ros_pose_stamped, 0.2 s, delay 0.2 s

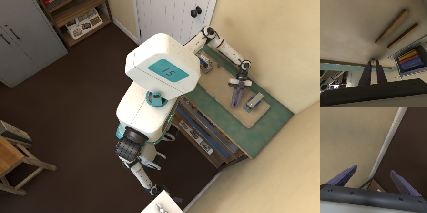R 344 -300 412, 62 14 -77, -78 11 -61, 128. L 450 356 824, 22 -71 -67, 96 29 0, 16. Base. Camera 257 -356 2038, -18 37 -91, 90 44 0
right_pose: {position: {x: 0.3443, y: -0.3003, z: 0.4117}, orientation: {x: -0.646, y: 0.684, z: -0.171, w: 0.293}}
right_gripper: {position: 0.1280}
left_pose: {position: {x: 0.4503, y: 0.3560, z: 0.8239}, orientation: {x: 0.543, y: 0.734, z: -0.243, w: 0.328}}
left_gripper: {position: 0.0162}
base: {forward: 0.0000, left: 0.0000, turn_left: 0.000}

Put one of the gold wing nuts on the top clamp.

right_pose: {position: {x: 0.3445, y: -0.3002, z: 0.4116}, orientation: {x: -0.646, y: 0.684, z: -0.172, w: 0.293}}
left_pose: {position: {x: 0.4492, y: 0.3589, z: 0.8267}, orientation: {x: 0.572, y: 0.774, z: -0.164, w: 0.217}}
left_gripper: {position: 0.0242}
base: {forward: -0.0002, left: 0.0000, turn_left: 0.000}
